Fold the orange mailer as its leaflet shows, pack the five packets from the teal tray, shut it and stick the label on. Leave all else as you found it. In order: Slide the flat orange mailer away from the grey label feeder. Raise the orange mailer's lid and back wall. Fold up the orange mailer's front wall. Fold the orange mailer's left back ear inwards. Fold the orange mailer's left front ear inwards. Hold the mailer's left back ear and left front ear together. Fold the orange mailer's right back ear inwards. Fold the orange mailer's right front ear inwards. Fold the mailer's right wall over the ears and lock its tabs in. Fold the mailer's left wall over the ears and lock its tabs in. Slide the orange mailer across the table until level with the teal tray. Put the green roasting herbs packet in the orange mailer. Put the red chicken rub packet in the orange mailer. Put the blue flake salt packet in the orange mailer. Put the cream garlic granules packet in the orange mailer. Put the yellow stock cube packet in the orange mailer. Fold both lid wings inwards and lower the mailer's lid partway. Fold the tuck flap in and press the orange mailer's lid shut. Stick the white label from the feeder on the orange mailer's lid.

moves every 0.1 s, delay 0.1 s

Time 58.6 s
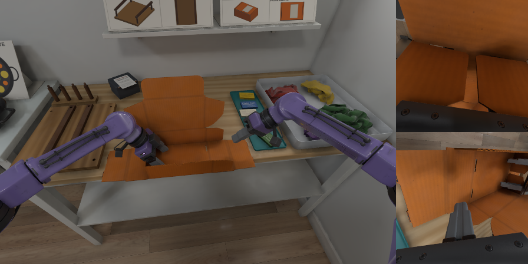C545 R534628368432573507429435472000e612586292 L470640354548587506489500599076e394588283 E493546

R488518551495511505500
R481515554
R470513540e457507529
R464513519e469508519
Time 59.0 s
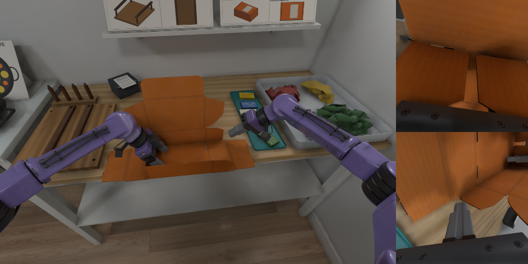C545 R532633382428569511430430484000e603589299 L470640354548587506489500599076e394587283 E493546

R472511494
R486508476
R494505463
R493504458
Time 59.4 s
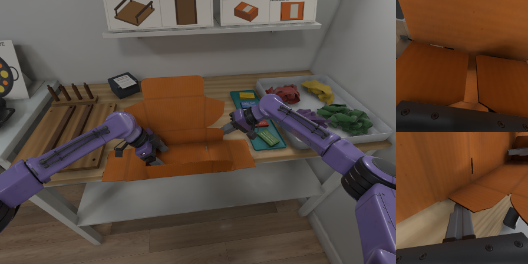C545 R523636381429569512430430485000e601590300 L470640354548587506489500599076e394587284 E493546

R493503468
hold
hold
hold
